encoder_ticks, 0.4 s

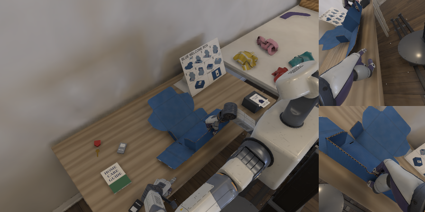R joints 6 9 -34 129 1 -108 32, 374 -69 85, -24 0 -97, 97 9 -24, 0, tips 16 36 123, 21 48 125, 4 48 123, -12 47 121, -27 48 109. L joints 12 87 -60 109 122 -28 -86, 312 362 -4, 0 0 -100, -33 94 0, 0, tips 32 -78 95, 27 -144 97, 5 -40 64, -10 -38 59, -22 -37 54. Torso joints 730. Base. Camera -38 720 1169, 52 -47 -72, -66 -75 1
2121,2154,1657,3515,2056,816,2408,0,16,36,123,21,48,125,4,48,123,-12,47,121,-27,48,109,2181,3037,1365,3286,3439,1729,1064,0,32,-78,95,27,-144,97,5,-40,64,-10,-38,59,-22,-37,54,730,0,0,2048

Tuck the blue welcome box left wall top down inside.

2147,2150,1659,3505,2081,782,2415,0,19,63,111,19,32,117,5,44,120,-11,44,119,-27,48,109,2181,3036,1365,3284,3439,1730,1062,0,32,-78,95,27,-144,97,5,-40,64,-10,-38,59,-22,-37,54,730,0,0,2048
